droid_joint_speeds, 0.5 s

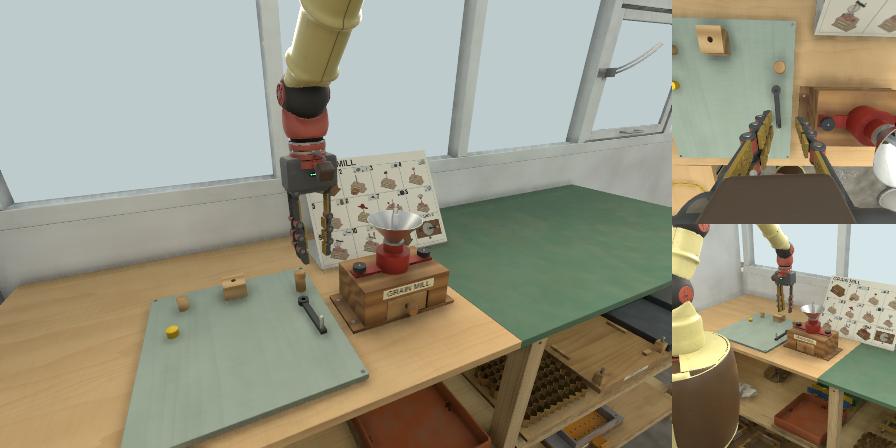R joints 16 30 29 74 -1 47 2, 664 -178 151, -2 0 -100, -30 -95 1, 37. Torso joints 342. Base. Camera 231 163 428, 68 -63 -38, -69 -73 -2

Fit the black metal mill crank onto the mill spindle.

[-0.04, 0.22, 0.07, -0.09, 0.01, -0.20, 0.01, 0.76, 0.000, 0.000, 0.000, 0.000]
